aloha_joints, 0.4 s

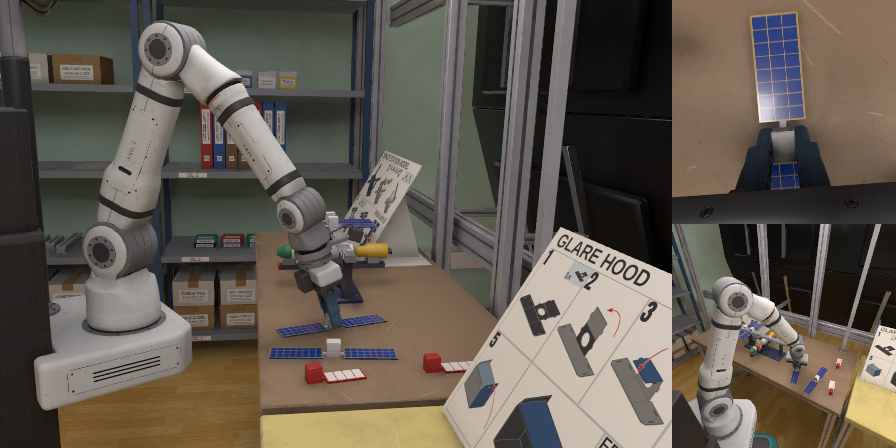R joints 55 15 129 26 26 -65, 347 -337 17, 29 -8 -95, -23 -97 1, 18. Torso joints 357. Base. Camera -297 -1170 429, 60 77 -21, 79 -61 2
[0.962, 0.257, 2.245, 0.460, 0.447, -1.131, 0.16, 0.357, 0.000, 0.000, 0.000]

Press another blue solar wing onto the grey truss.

[0.962, 0.227, 2.235, 0.427, 0.482, -1.094, 0.02, 0.357, 0.000, 0.000, 0.000]
